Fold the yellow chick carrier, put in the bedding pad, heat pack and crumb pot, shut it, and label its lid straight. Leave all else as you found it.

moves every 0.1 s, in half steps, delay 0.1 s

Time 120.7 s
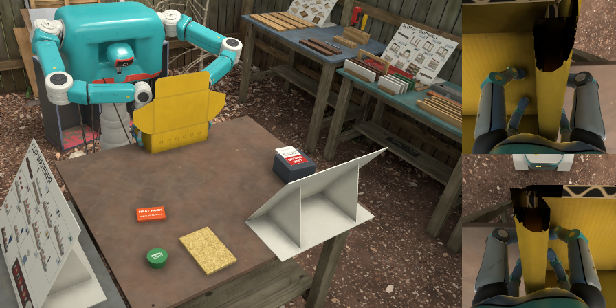C534 R435734610501600500598499480031t500476621i521500620m500520620r479500620e363676598 L486734643499600500523500597051t500533622i533500622m500469621r469500621e516667708

R500488498t500493503i508500504m500509504r493500503 L502492502t500502502i503500503m500497503r497500503
R502484498t500493504i512500505m500513505r490500504 L502486502500498500500i506500503m500494503r495500503
R500482498i509500505m500509505r492500504 L502484500500496500500t500502501i501500501m500499501r500500501
R500482498500502500500t500502500i498500500m500498500r503500500 L502484500t500491498i488500496m500512496r512500496
R500484498t500501500i501500500m500500501r501500500 L502486500t500499501i500500501m500500501r501500501
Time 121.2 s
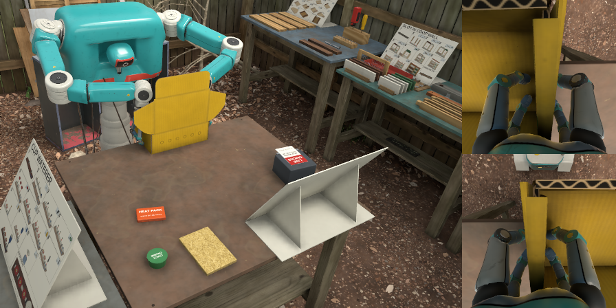C534 R435731609500600500598500480034t500475623i522500622m500523622r476500622e363675598 L486732643500600501522499598042t500529622i527500622m500474622r474500622e516666708

R500490500t500501500i501500500m500501500 L500490502t500498501i501500502m500498502r498500502
Lt500499500i500500501m500500501r500500501
Lt500492497i489500496m500511496r511500496
Rt500504500i497500500m500496500r504500500 Lt500498501i499500501m500501501r501500501
Ri496500500m500495500 Lt500499502i500500502m500500502r501500502
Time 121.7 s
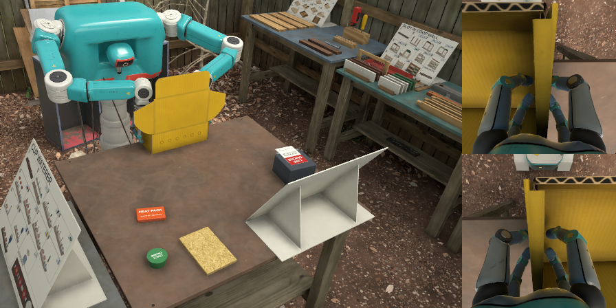C534 R435729609500600500598500479034t500476623i524500623m500524623r477500623e364674598 L487730643500600501521499598028t500522621i520500621m500481621r481500621e516665709

Rt500504500i496500500m500495500r504500500 Lt500499502i501500503m500499503r494500502
Rt500504500i496500500m500495500r505500500 Lt500496501i497500501m500503501
Rt500505500i495500500m500495500 Lt500495500i495500500m500504500r497500500
R500496502t500505500m500495500r505500500 Lt500495500i495500500m500505500
Rt500499500i495500500m500495500r505500500 Lt500499500i495500500m500505500
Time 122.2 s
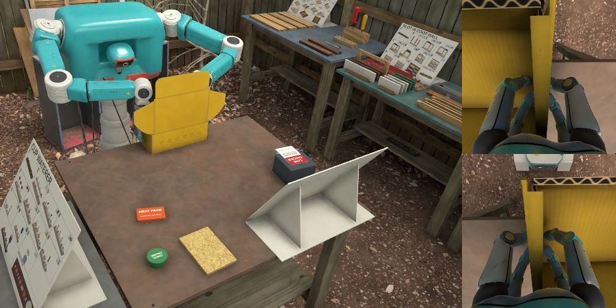C534 R435729609500600500598500480022t500482623i518500623m500517623r482500623e364674598 L487730643500600501521499598022t500518624i517500623m500483623r478500623e516665709

Rt500499500i495500500m500495500r500500499 Li495500500m500505500
R500498502i495500500m500494499r500500499 Lt500500499i494500500m500505500
Ri495500500m500499500 Li494500499
Rm500500499 Lt500493497i493500496m500507496r507500498
Rt500506497i493500496m500491495r508500496 Lt500488495i487500492m500513492r514500494
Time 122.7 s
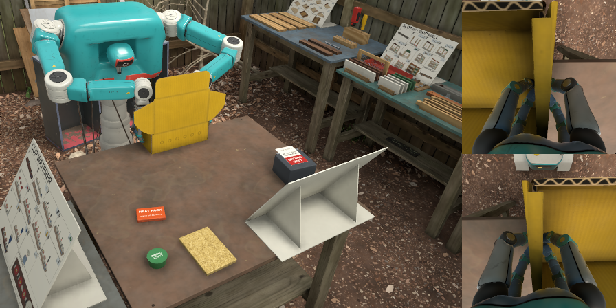C534 R435729609500600500598500480018t500482624i513500624m500513624r482500623e364674598 L487730643500600501521499598017t500518623i511500624m500488624r477500623e516665708

Rt500511495i487500492m500483491r516500493 Lt500486493i486500490m500515490r516500492
Rt500514493i482500488m500480488r521500489 L500496500i486500491r512500494
Rm500482490r519500490 Lt500486493i484501490m500516490r512500494
Ri484500490
Li485501490
